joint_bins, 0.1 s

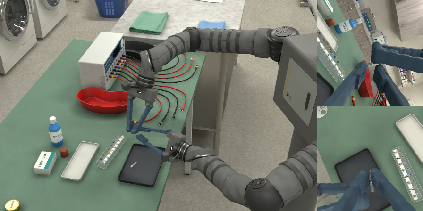R joints 77 43 -70 98 102 -87 36, 639 -148 164, 37 33 -87, 67 -74 0, 3. L joints 76 20 -110 99 -32 -48 16, 606 -147 139, 67 -74 0, -37 -34 86, 13. Camera 819 1003 1130, -19 -78 -60, -97 24 -2

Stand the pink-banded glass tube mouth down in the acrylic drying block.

128 128 128 128 128 128 128 10 128 126 129 125 128 129 128 27
